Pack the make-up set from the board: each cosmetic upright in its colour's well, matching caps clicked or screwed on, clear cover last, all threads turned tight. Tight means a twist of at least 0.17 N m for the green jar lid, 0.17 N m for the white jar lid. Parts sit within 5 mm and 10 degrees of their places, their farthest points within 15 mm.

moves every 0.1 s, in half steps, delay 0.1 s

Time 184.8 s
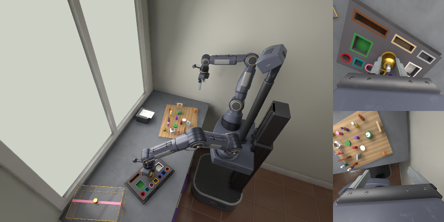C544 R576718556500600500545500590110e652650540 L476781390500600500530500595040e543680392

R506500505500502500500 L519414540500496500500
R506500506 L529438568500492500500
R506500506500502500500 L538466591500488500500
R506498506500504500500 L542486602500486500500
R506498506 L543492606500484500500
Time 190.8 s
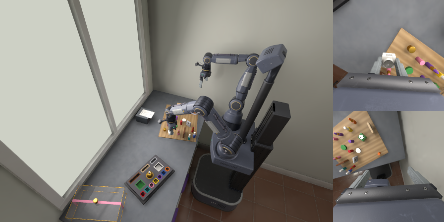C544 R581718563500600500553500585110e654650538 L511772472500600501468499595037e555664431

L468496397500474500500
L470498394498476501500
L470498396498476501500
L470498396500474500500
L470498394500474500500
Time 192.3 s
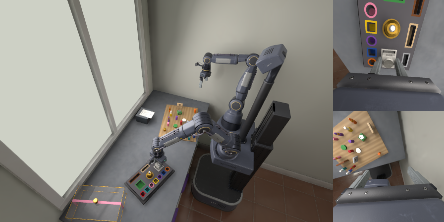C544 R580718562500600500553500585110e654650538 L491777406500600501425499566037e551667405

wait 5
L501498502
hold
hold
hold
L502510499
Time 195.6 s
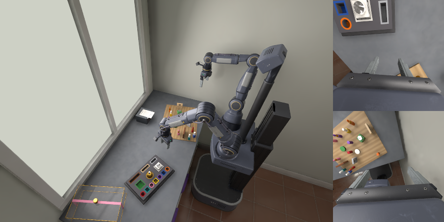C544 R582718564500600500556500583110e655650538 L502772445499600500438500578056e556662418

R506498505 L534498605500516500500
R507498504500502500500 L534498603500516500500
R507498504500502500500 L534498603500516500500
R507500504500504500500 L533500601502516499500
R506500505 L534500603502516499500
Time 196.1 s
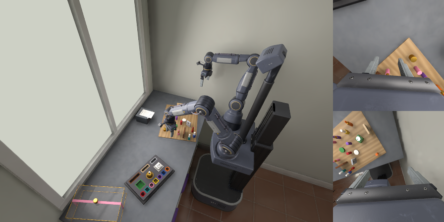C544 R583718566500600500558500582110e656650537 L511772473499600499450500587056e556663432

R506498505500502500500 L533498601500514500500
R507498502500502500500 L534498603500516500500
R507498502 L534498603500516500500
R507498502500502500500 L533500601502516499500
R505498503500504500500 L533500601502516499500
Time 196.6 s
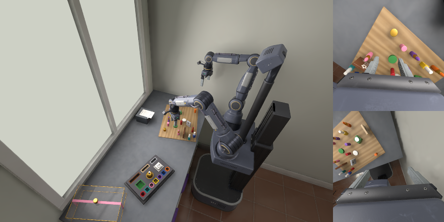C544 R585718567500600500560500580110e656650537 L519772500500600499463501593056e558667448

R505498503 L533500601500516500500
R505498503 L534498603500516500500
R504498501500502500500 L532500599502514499500
R504498499 L532504599502512499500
R504498499 L532508597501512502500
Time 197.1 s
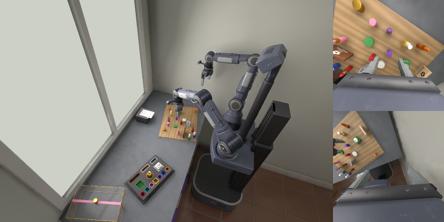C544 R586718568500600500562500579110e657650537 L528772528501600499476501597056e560677465

R504498501 L528518585501508502500
R504500501500502500500 L522524564
L511524534502502499500
L503518510
hold
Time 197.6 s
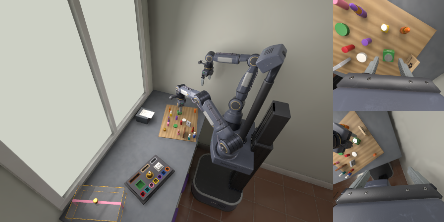C544 R586718569500600499562500578110e657650537 L533778545500600499481501598056e564690479

L501502498
hold
R501498498
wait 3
L501498496
L500498494
hold
hold
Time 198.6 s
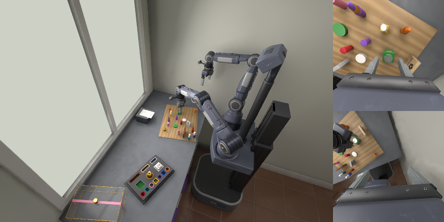C544 R586718569500600499562500578110e657650537 L533779545500600500481500598056e563690479

hold
L501518498
L501536498
L499534498
L499518498
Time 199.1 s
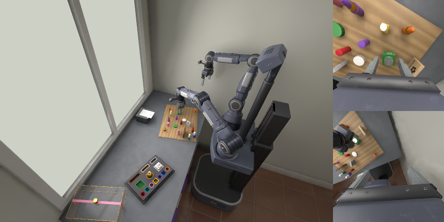C544 R586718569500600499562500578110e657650537 L533784545500600499481501598056e563692480

L501508498
hold
hold
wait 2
L501498498501500502460
L501498498501500502460
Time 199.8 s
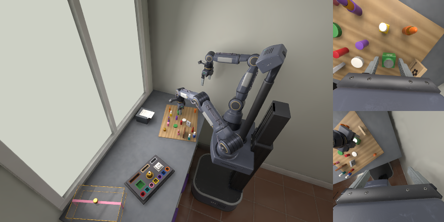C544 R586718569500600499562500578110e657650537 L532785545500600500481500598056e562693480

L501498498500500500460
L499498498500500500460
L499498498500500500462
hold
L501484498
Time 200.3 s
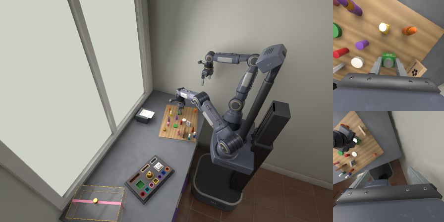C544 R586718569500600499562500578110e657650537 L532785545500600499481500598037e563693480

L501456496
L498428486502498499500e498462473
L491408469502496499500e496446459
L479414444500494500500e494438447
L470432421500492500500
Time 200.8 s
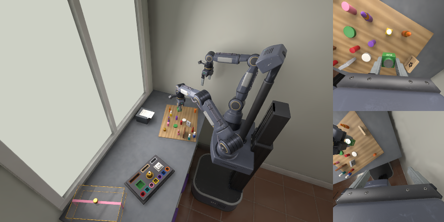C544 R586718569500600499562500578110e657650537 L531770540500600501479499598037e563685475

L463458407500490500500
R501498498 L461476399500488500500
L460488395498488501500
L459494393498488499500
L457498394499488498500
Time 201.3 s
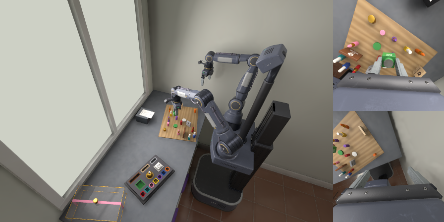C544 R586718569500600499562500578110e657649537 L521762515499600500470500595037e560671457

L458498396500488500500
L460498395500488500500
L459498393500488500500
L460498395500488500500
L459498393500488500500
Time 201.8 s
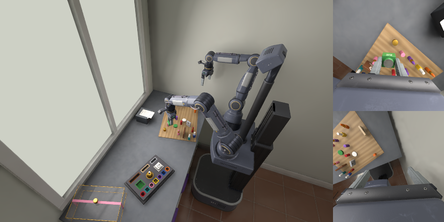C544 R586718569500600499562500578110e657649537 L510762488500600500460500592037e557664441

L459498393500488500500
L458500396498488501500
L457500394498488501500
L460498395500488500500
L459498393500486500500
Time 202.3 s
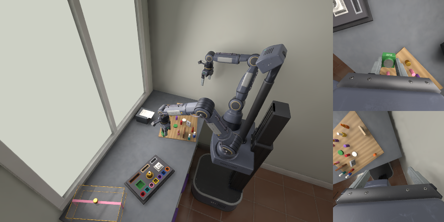C544 R586718569500600499562500578110e657649537 L498762460500600500450500586037e556662427

L458498398500488500500
L458498396500488500500
L460498397500488500500
L460498397498488501500
L460500397499488502500
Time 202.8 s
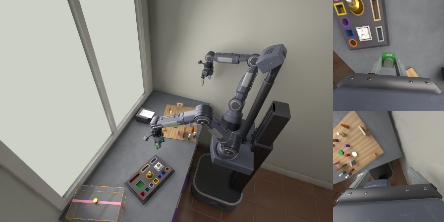C544 R586718569500600499562500578110e657649537 L487762433501600500440500580037e553664416

L460500395501488502500
L460498395500488500500
L461498399500488500500
L460500397500488500500
L457502394500488500500
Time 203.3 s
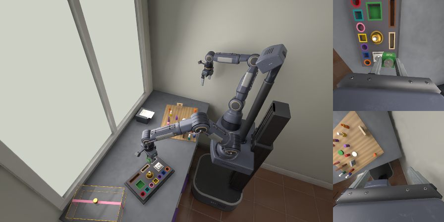C544 R586718569500600500562500578110e657649537 L476762405500600500432500573037e548670407

L458504396498488501500
L461514399498490501500
L461526401501492502500
L469544420
L479560446
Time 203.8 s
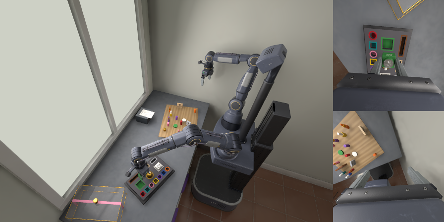C544 R586718569500600500562500578110e657649537 L465766378500600501425500566037e539683398

L490558476498498501500
L498536492
L502516499
hold
hold
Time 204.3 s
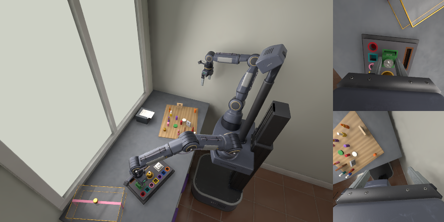C544 R586718569500600500562500578110e657649537 L463777373500600500425500566037e534693394

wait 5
L502498501
L503496503
hold
hold
hold
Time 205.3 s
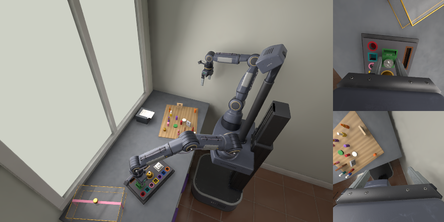C544 R586718569500600500562500578110e657649537 L463777374500600500425500566037e534693394

L498510501500502500500
L497520503
L497524503500502500500
L501520502
L502516501
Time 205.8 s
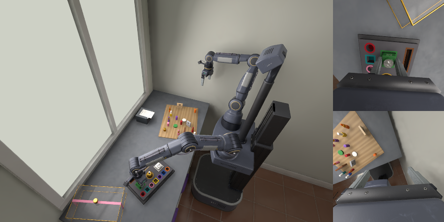C544 R586718569500600500562500578110e657649537 L462781374500600500426500567037e533695395

L502510499
hold
hold
L502498501
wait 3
L502498501500500500511
L502494501
R504500501 L505468503
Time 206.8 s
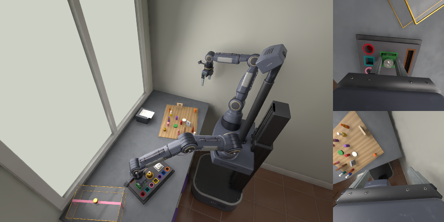C544 R586718569500600500562500578110e657649537 L462783374500600500425500567037e532697394

R505500503 L510438512500502500500
R507498504501502502500 L524424537502508499500
R507498504 L540428561500512500500e541422517
R507500504500502500500 L552448580500516500500
R506500506 L559468589500520500500
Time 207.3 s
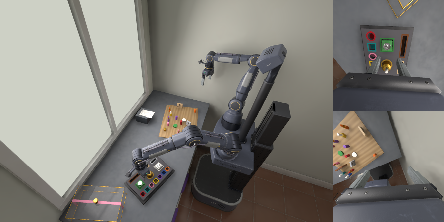C544 R587718569500600500563500578110e658649536 L468768383500600500430500571048e538684397

R506500506500504500500 L561484596500522500500
R507500504 L560492594500520500500
R509500503500502500500 L563496596502520499500
R507498504500502500500 L563498596502520499500
R508498506500504500500 L560498594500520500500
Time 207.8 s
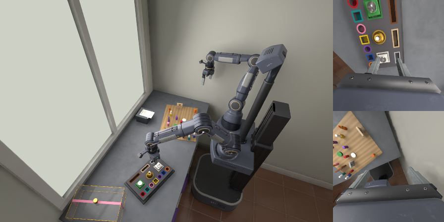C544 R588718571500600500565500576110e658650536 L484766409500600500445500583048e550668404

R508498506 L560498594499520498500
R508500506500502500500 L560498593499520498500
R507500504500504500500 L560498594502520499500
R507498504 L560498594502520499500
R509498503500502500500 L563498596500520500500
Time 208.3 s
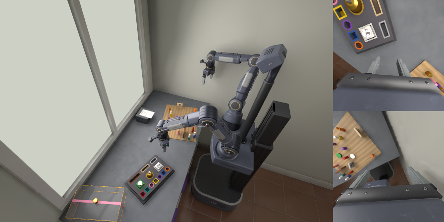C544 R590718572500600500567500574110e658649535 L499766434500600500461500592048e558661411

R507498504500502500500 L562498594500520500500
R507500504500504500500 L563498596502522499500
R507498504 L561500596502522499500
R507498504 L560500593500520500500
R505498503500502500500 L560502594500518500500
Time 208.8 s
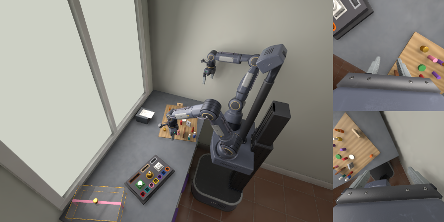C544 R591718573500600500569500573110e659649535 L515765460500600500480500598048e562658419

R505500503 L560504593500516500500
R504500501 L555512584502512499500
R504498501501502502500 L545518566502506499500
R504498499 L527520540
L510516514
